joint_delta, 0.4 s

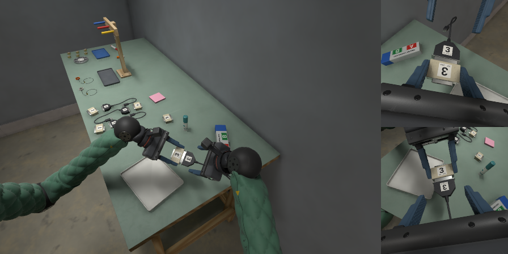R joints 50 10 -56 102 -99 77 -65, 638 264 187, -24 72 -65, 72 58 39, 78. L joints -6 30 14 137 -125 77 -41, 597 339 149, 67 -44 -59, -72 -58 -38, 59. Torso joints 743. Camera 415 -72 748, 35 61 -71, 88 -48 2

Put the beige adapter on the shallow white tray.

R493487483489481487498500 L499500501500501499500490
